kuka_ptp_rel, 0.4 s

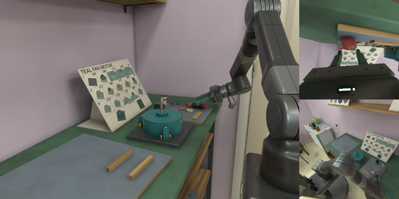R joints 72 56 73 78 68 45, 413 -490 58, 91 12 -40, -19 97 -16, 45. Torso joints 454. Base. Camera 187 648 403, 39 -88 -28, -92 -40 -3

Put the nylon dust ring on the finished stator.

PTP_REL {A1 -8.28, A2 -3.22, A3 -7.95, A4 -27.30, A5 5.57, A6 -9.74}
GRIP(41.8)
